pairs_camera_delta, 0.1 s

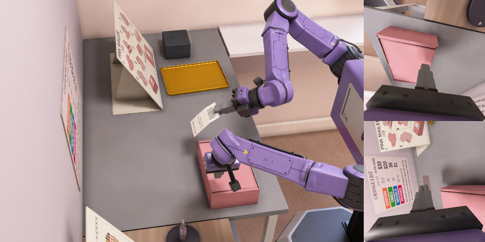R 120 -37 1513, -82 24 52, 56 55 62, 0. L 107 156 1395, -6 43 90, -99 11 -11, 0. Camera 1186, 0 -74 -68

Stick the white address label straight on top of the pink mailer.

R: position x=+17 y=+46 z=-39 rotation rx=+0.0 ry=-0.1 rz=-0.7 grip=-1 | L: position x=+0 y=+0 z=+0 grip=+1
